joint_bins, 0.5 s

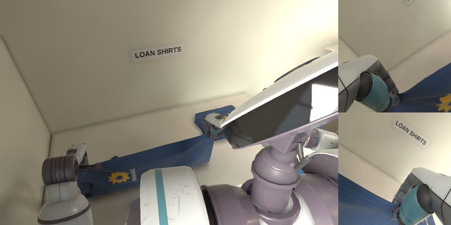R joints 68 48 -66 139 24 -85 67, 556 -67 265, 23 5 -97, 95 20 23, 0, tips 20 51 151, 25 71 154, 5 70 153. L joints 3 27 40 141 38 -90 6, 442 494 266, 22 5 -97, -96 -19 -22, 0, tips 20 -53 151, 25 -72 154, 5 -67 153. Torso joints 538. Base. Camera -130 212 959, 78 -10 -62, -13 -99 -1

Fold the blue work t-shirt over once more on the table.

135 124 128 117 157 123 123 0 128 128 128 128 128 128 128 128 128 135 140 118 118 131 107 138 0 128 128 128 128 128 128 128 128 128 128 128 128 128
